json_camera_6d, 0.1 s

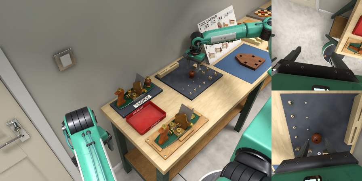R 368 -142 1283, 8 72 69, -77 -39 51, 56. L -134 237 690, 9 72 69, 72 -52 46, 110. Base. Camera 894, -9 -72 -69
{"right": {"position": [0.368, -0.142, 1.283], "rotation": [-0.635, 0.568, -0.523, -0.768, -0.393, 0.506], "gripper": 0.056}, "left": {"position": [-0.134, 0.237, 0.690], "rotation": [-0.693, -0.450, 0.563, 0.715, -0.525, 0.462], "gripper": 0.110}, "base": [0.000, 0.000, 0.000]}

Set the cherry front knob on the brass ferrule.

{"right": {"position": [0.367, -0.135, 1.288], "rotation": [-0.635, 0.568, -0.523, -0.768, -0.393, 0.505], "gripper": 0.056}, "left": {"position": [-0.133, 0.237, 0.691], "rotation": [-0.693, -0.450, 0.562, 0.715, -0.524, 0.462], "gripper": 0.110}, "base": [0.000, 0.000, 0.000]}
